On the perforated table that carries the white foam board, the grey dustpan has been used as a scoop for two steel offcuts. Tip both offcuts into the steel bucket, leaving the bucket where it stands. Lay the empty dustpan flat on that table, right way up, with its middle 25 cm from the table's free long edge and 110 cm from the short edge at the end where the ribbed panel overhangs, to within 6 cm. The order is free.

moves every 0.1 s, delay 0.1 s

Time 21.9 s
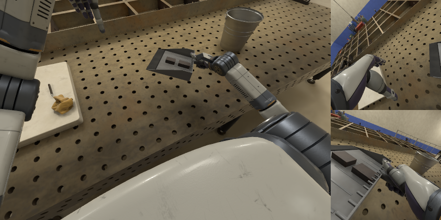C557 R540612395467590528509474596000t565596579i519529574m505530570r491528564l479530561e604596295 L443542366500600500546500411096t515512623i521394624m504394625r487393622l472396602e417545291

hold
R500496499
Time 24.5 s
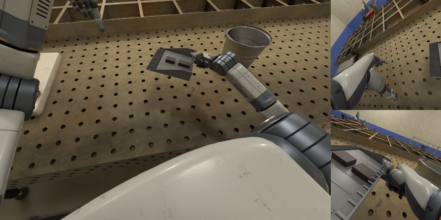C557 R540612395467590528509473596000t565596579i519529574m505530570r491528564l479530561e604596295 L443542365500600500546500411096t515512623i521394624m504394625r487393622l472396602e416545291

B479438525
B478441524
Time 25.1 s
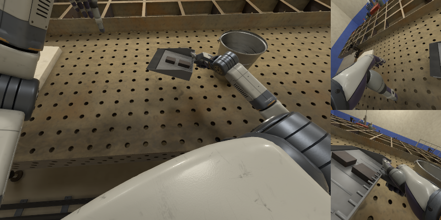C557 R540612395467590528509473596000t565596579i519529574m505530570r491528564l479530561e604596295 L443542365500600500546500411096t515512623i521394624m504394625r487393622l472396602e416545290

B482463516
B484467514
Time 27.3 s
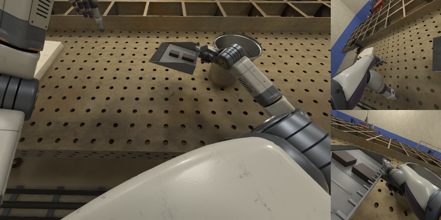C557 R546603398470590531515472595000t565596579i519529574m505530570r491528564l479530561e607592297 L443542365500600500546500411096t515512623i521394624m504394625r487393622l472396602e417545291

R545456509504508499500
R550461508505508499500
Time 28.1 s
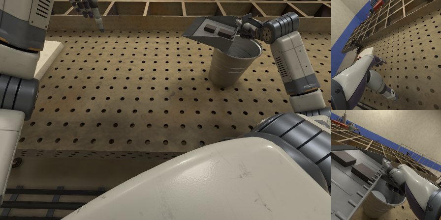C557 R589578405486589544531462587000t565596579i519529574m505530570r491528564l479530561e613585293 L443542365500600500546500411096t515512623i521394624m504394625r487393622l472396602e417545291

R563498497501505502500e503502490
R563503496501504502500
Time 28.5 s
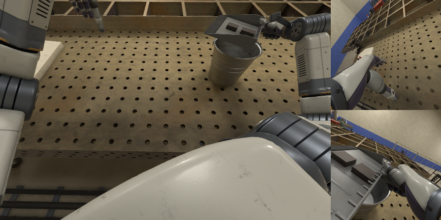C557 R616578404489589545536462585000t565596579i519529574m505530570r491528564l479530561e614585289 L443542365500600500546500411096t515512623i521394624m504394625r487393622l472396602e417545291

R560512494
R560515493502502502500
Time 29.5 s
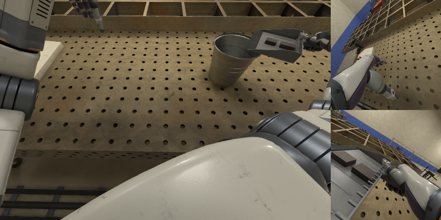C557 R670589401499592539533463587000t565596579i519529574m505530570r491528564l479530561e617573295 L443542365500600500546500411096t515512623i521394624m504394625r487393622l472396602e416545290

R496453515490495483500
R493453516490495483500
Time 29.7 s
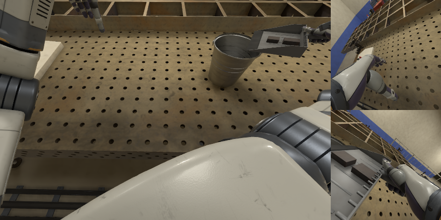C557 R671581403510594532526467591000t565596579i520529574m505530570r491528564l479530561e619564299 L443542365500600500546500411096t515512623i521394624m504394625r487393622l472396602e416545291

R489454517490495483500
R485456518491495482500
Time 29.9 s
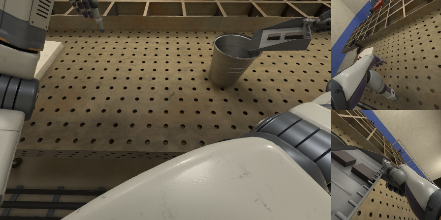C557 R671572406522594525518471594000t565596579i520529574m505530570r491528564l479530561e619554302 L443542365500600500546500411096t515512623i521394624m504394625r487393622l472396602e417545291

R481459519491495482500
R477460520491495482500
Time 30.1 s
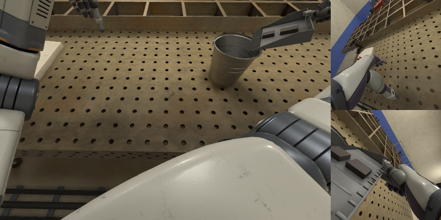C557 R669564410535592519511476596000t565596579i520529573m505530570r491528564l479530561e618544305 L443542365500600500546500411096t515512623i521394624m504394625r487393622l472396602e416545291

R473462521492495483500e482467519
R471465520493495483500e481474518
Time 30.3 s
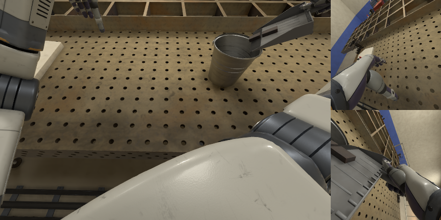C557 R665556415548587514504482598000t565596579i520529573m505530570r491528564l479530561e615534309 L443542365500600500546500411096t515512623i521394624m504394625r487393622l472396602e416545291

R469470521492495482500
R468472520492495481500
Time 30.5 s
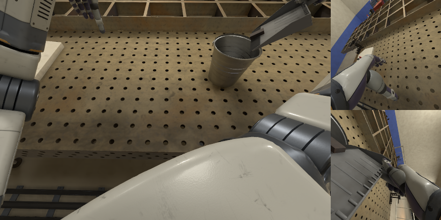C557 R660550419559580511498488599000t565596579i520529573m505530569r491528564l479530561e611529313 L443542365500600500546500411096t515512623i521394624m504394625r487393622l472396602e417545291

R465477521493495480500i501500493
R463481520493495480500
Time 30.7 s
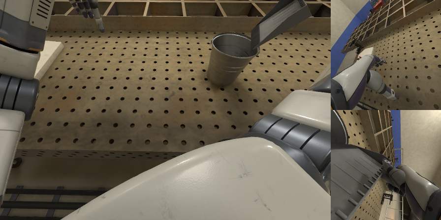C557 R654543424570571509493494600000t565596579i520529573m505530569r491528564l479530561e606523317 L443542365500600500546500411096t515512623i521394624m504394625r487393622l472396602e417545291

R460483519493495479500
R459486518493495478500
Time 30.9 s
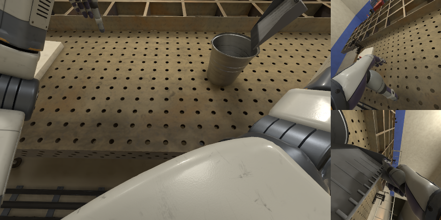C557 R647539428579560508489500599000t565596578i520529573m505530569r491528564l479530561e602520320 L443542365500600500546500411096t515512623i521394624m504394625r487393622l472396602e417545291

R457490516494495478500
R457493515494495479500
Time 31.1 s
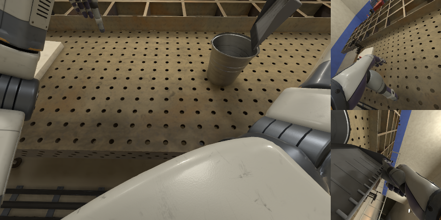C557 R639535432588547508487507599000t565596578i520529572m505530569r491528564l479530561e597517323 L443542365500600500546500411096t515512623i521394624m504394625r487393622l472396602e417545291

R465496512496496483500
R474498508497497488500
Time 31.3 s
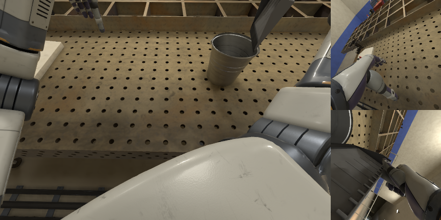C557 R630533435594533510485514598000t565596578i520529572m505530569r491528564l479530561e592514326 L443542365500600500546500411096t515512623i521394624m504394625r487393622l472396602e417545291

R486499504498499494500
R495499501
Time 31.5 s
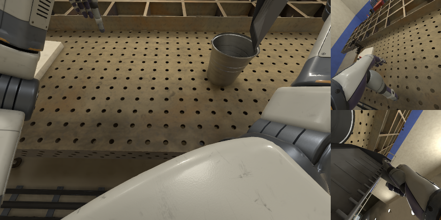C557 R624533437596524511484518597000t565596578i520529572m505530569r491528564l479530561e589513327 L443542365500600500546500411096t515512623i521394624m504394625r487393622l472396602e417545291

R501500499500500500500
hold
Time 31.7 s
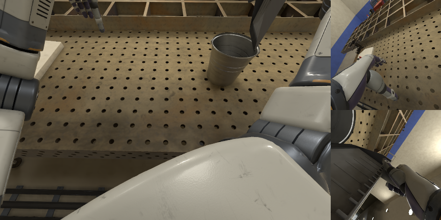C557 R623532438597522511485519597000t565596578i520529572m505530569r491528564l479530561e588513328 L443542365500600500546500411096t515512623i521394624m504394625r487393622l472396602e417545291

R500499499
hold
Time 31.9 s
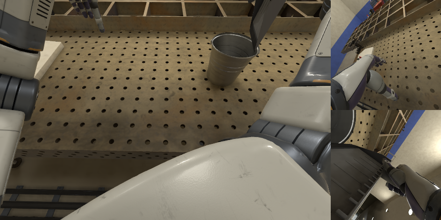C557 R623533438597522511484519597000t565596578i520529572m505530569r491528564l479530561e588513328 L443542365500600500546500411096t515512623i521394624m504394625r487393622l472396602e417545291

hold
hold
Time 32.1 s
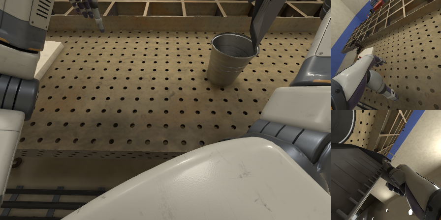C557 R623533438597522512484519597000t565596578i520529572m505530569r491528564l479530561e588513328 L443542365500600500546500411096t515512623i521394624m504394625r487393622l472396602e417545291

hold
hold
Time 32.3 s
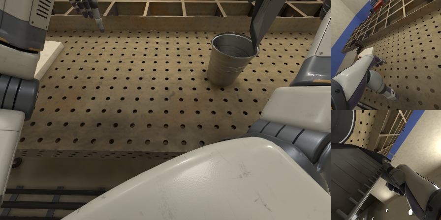C557 R623533438597522512484519597000t565596578i520529572m505530569r491528564l479530561e588513328 L443542365500600500546500411096t515512623i521394624m504394625r487393622l472396602e417545291

hold
R500498499
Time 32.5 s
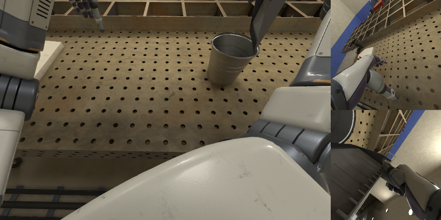C557 R623533438597522512484518597000t565596578i520529572m505530569r491528564l479530561e588513328 L443542365500600500546500411096t515512623i521394624m504394625r487393622l472396602e417545291

R500498499499500499500
hold
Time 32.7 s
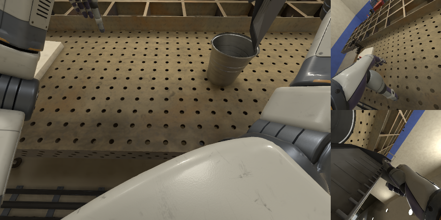C557 R623532438597522512484518597000t565596578i520529572m505530569r491528564l479530561e588513328 L443542365500600500546500411096t515512623i521394624m504394625r487393622l472396602e417545291

R499499499500500500500
hold
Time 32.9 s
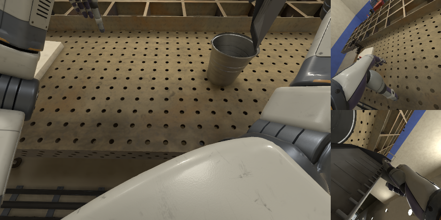C557 R623532438597521511484519597000t565596578i520529572m505530569r491528564l479530561e588513328 L443542365500600500546500411096t515512623i521394624m504394625r487393622l472396602e417545291

hold
B500501502
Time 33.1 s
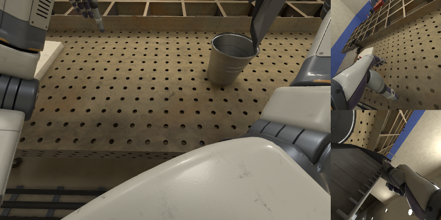C557 R623532438597522512484519597000t565596578i520529572m505530569r491528564l479530561e588513328 L443542365500600500546500411096t515512623i521394624m504394625r487393622l472396602e417545291

B502502509
B503505520
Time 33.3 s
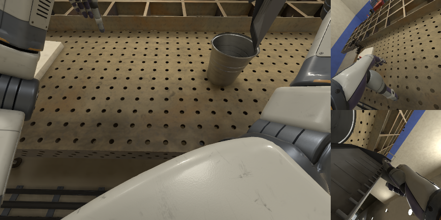C557 R623532438597522511484519597000t565596578i520529572m505530569r491528564l479530561e588513328 L443542365500600500546500411096t515512623i521394624m504394625r487393622l472396602e417545291

R497499501 B504509531
B507511540
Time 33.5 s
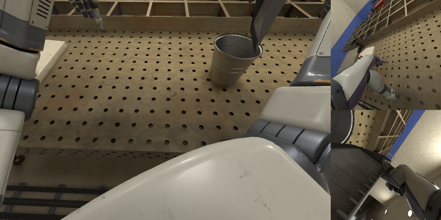C557 R623533438597522511484519597000t565596578i520529572m505530569r491528564l479530561e587513328 L443541365500600500546500411096t515512623i521394624m504394625r487393622l472396602e416545291

B509513549
B510515557
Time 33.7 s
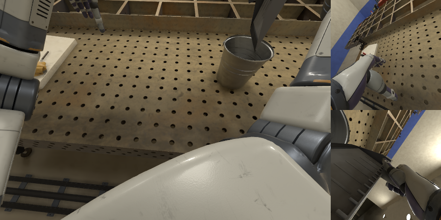C557 R623532438597522511484519597000t565596578i520529572m505530569r491528564l479530561e588513328 L443541365500600500546500411096t515512623i521394624m504394625r487393622l472396602e416545291

B512517564
B514518570
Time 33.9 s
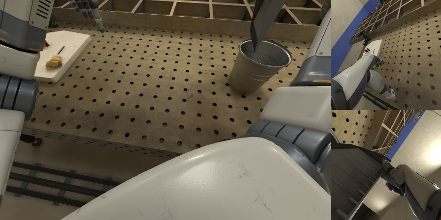C557 R623532438597522511484519597000t565596578i520529572m505530569r491528564l479530561e588513328 L443542365500600500546500411096t515512623i521394624m504394625r487393622l472396602e417545291

B516518574
B518519578
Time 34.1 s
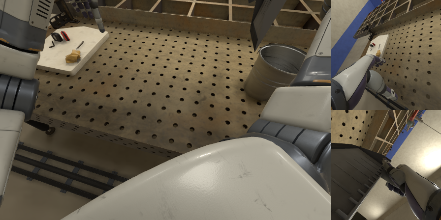C557 R623533438597522511485519597000t565596578i520529572m505530569r491528564l479530561e588513328 L443542365500600500546500411096t515512623i521394624m504394625r487393622l472396602e416545291

B520518581
B522517581
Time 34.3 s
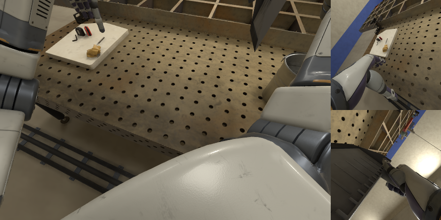C557 R623532438597522511485519597000t565596578i520529572m505530569r491528564l479530561e588513328 L443542365500600500546500411096t515512623i521394624m504394625r487393622l472396602e416545291

B522516581
B522514578
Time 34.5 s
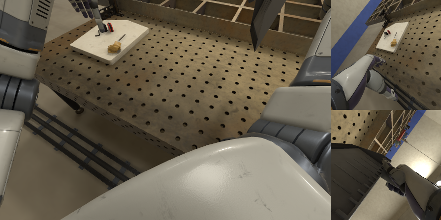C557 R623532438597522511485519597000t565596578i520529572m505530569r491528564l479530561e588513328 L443542365500600500546500411096t515512623i521394624m504394625r487393622l472396602e417545291

B521512575
B520509568
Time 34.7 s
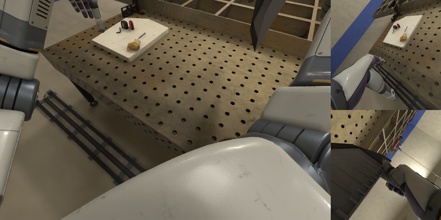C557 R623532438597522511485519597000t565596578i520529572m505530569r491528564l479530561e588513328 L443542365500600500546500411096t515512623i521394624m504394625r487393622l472396602e417545290

B519507563
B517506556
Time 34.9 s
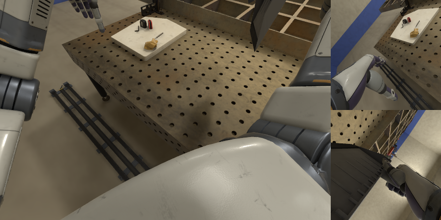C557 R623532438597521511485519597000t565596578i520529572m505530569r491528564l479530561e589513328 L443542365500600500546500411096t515512623i521394624m504394625r487393622l472396602e417545291

B514505548
B512503539
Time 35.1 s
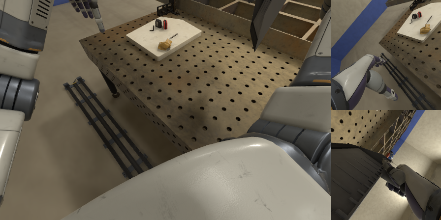C557 R623532438597522511485519597000t565596578i520529572m505530569r491528564l479530561e588513328 L443542365500600500546500411096t515512623i521394624m504394625r487393622l472396602e417545290

B509501529
B505501518
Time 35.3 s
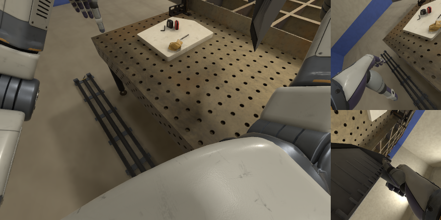C557 R623532438597521511485519597000t565597578i520529572m505530569r491528564l479530561e589513328 L443542365500600500546500411096t515512623i521394624m504394625r487393622l472396602e417545291

B502501508
hold
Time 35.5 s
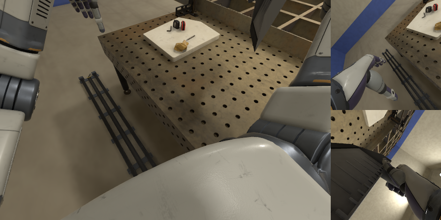C557 R623532438597521511485519597000t565597578i520529572m505530569r491528564l479530561e589513327 L443542365500600500546500411096t515512623i521394624m504394625r487393622l472396602e417545290

hold
hold
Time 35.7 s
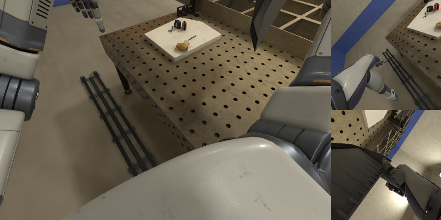C557 R623532438597522511485519597000t565596578i520529572m505530569r491528564l479530561e588513328 L443542365500600500546500411096t515512623i521394624m504394625r487393622l472396602e417545291

hold
hold
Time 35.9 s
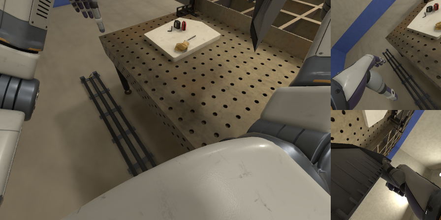C557 R623532438597522511484519597000t565596578i520529572m505530569r491528564l479530561e588513328 L443542365500600500546500411096t515512623i521394624m504394625r487393622l472396602e416545291

R497507496501500504500
R495517490502500509500
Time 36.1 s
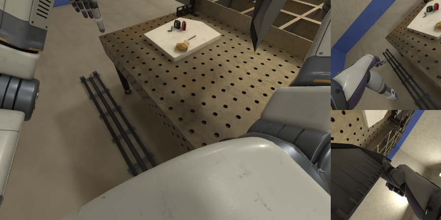C557 R623532438597522511484519597000t565596578i520529572m505530569r491528564l479530561e588513328 L443542365500600500546500411096t515512623i521394624m504394625r487393622l472396602e417545291

R491531483504500516500
R486542479505500521500
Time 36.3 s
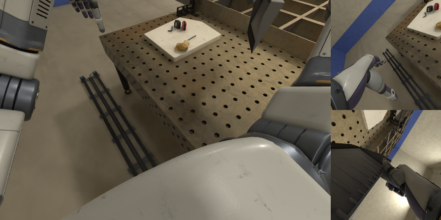C557 R622536436596527512483517597000t565597578i520529572m505530569r491528564l479530561e591513326 L443542365500600500546500411096t515512623i521394624m504394625r487393622l472396602e417545291

R481551476506500526500
R479554475506500527500
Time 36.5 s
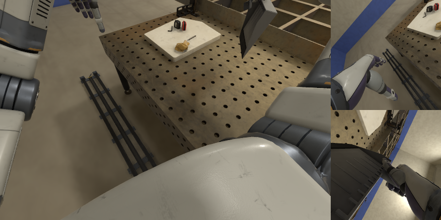C557 R619545432591540513481510598000t565597578i520529572m505530569r491528564l479530561e597516322 L443542365500600500546500411096t515512623i521394624m504394625r487393622l472396602e417545291

R477555476506499528500
R476555477506499528500
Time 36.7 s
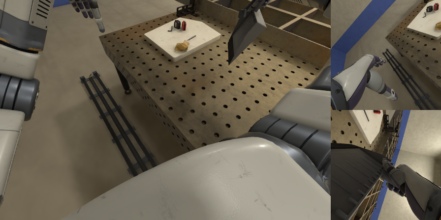C557 R614556427582555516480502598000t565596578i520529572m505530569r491528564l479530561e605522318 L443542365500600500546500411096t515512623i521394624m504394625r487393622l472396602e417545291

R474555479506500528500
R473556479506500528500
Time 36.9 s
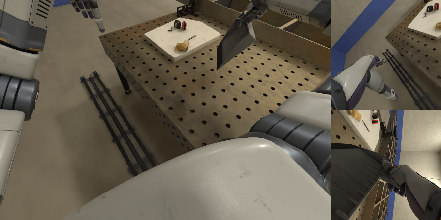C557 R609568423570569519479493598000t565596578i520529572m505530569r491528564l479530561e611530313 L443542365500600500546500411096t515512623i521394624m504394625r487393622l472396602e417545291

R472555481505500527500
R471556482505500527500
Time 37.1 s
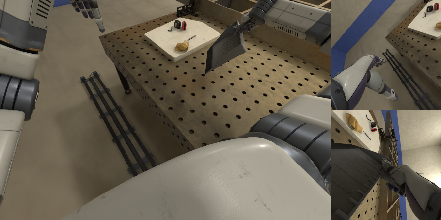C557 R603580419555580523482485597000t565596578i520529572m505530569r491528564l479530561e616539309 L443542365500600500546500411096t515512623i521394624m504394625r487393622l472396602e417545291

R470556483506500527500
R470557483506500527500e508533480
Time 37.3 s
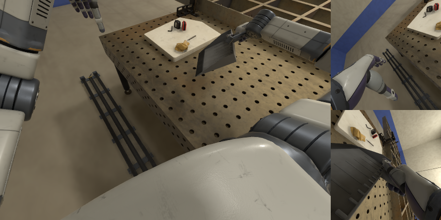C557 R596592415539588526485478596000t565596578i520529572m505530569r491528564l479530561e618547305 L443542365500600500546500411096t515512623i521394624m504394625r487393622l472396602e417545291

R469556485506499526500e504526486
R470557486506499524500e500532489
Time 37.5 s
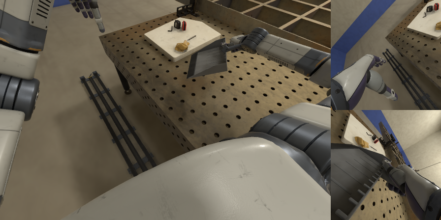C557 R589605412522593530490471595000t565596578i520529572m505530569r491528564l479530561e620555301 L443542365500600500546500411096t515512623i521394624m504394625r487393622l472396602e417545291

R469558488505500522500e495550486
R469559489504500519500e486567485
